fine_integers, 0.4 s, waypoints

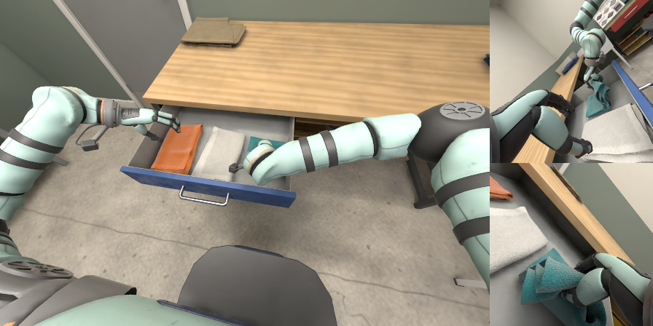R 491 38 751, 11 0 -99, 99 0 11, 7, tips 11 31 104, 17 50 104, 4 52 104. L 454 312 872, 15 -30 -94, -42 84 -34, 53, tips 13 -6 105, 18 -72 105, 4 -72 105. Base. Head 12 46. Camera 206 18 1230, 47 14 -87, 19 -98 -5
49094,3760,75055,21643,21674,1168,738,1070,3084,10374,1718,4988,10408,428,5174,10402,45437,31212,87170,-6956,29399,-5115,5333,1263,-643,10464,1791,-7228,10545,379,-7244,10514,0,0,0,2009,7996

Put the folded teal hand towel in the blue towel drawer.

47210,3769,72658,22212,22249,-71,0,1758,6680,8182,1690,2793,9265,424,3951,9859,45450,31218,87150,-6959,29408,-5111,5342,1274,-622,10462,1787,-7244,10545,384,-7250,10510,-15,0,1,2000,7997
